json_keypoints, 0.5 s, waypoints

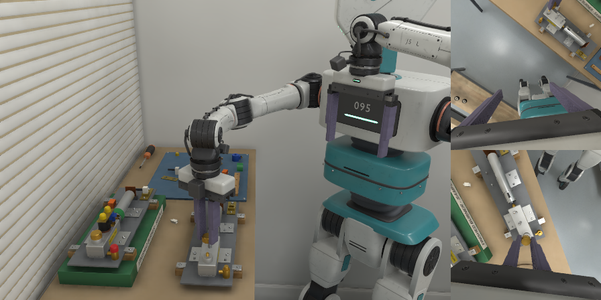R 600 -95 115, -1 -1 -100, -24 97 -1, 25. L 291 78 324, 0 0 -100, 0 -100 0, 128. Base. Camera 1098 562 664, -60 -71 -37, -76 65 0
{"right": {"points": [600.6, -93.8, 235.1, 605.3, -116.5, 115.2, 594.4, -73.2, 114.9]}, "left": {"points": [290.9, 78.2, 443.7, 290.9, 4.2, 323.7, 290.9, 152.2, 323.8]}, "base": [0.0, 0.0, 0.000]}

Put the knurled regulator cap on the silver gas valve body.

{"right": {"points": [605.9, -89.7, 215.0, 608.5, -99.4, 95.0, 602.8, -80.2, 95.0]}, "left": {"points": [290.8, 77.7, 443.6, 290.8, 3.7, 323.6, 290.8, 151.7, 323.6]}}
